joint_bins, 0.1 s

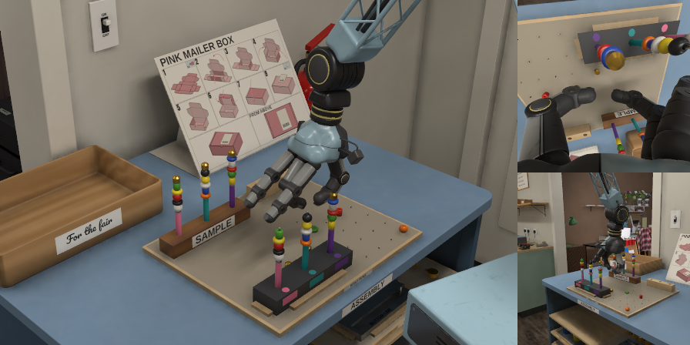R joints 14 38 22 114 -7 31 -88, 647 86 123, -3 17 -99, -14 97 17, 24, tips 0 -25 157, 30 123 158, 0 22 160, -30 125 157. Torso joints 616. Camera -453 796 919, 77 -42 -49, -47 -88 1

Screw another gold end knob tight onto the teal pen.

126 136 125 127 125 121 129 40 128 128 128 128 128 128 128 128 128 128 128 128 128
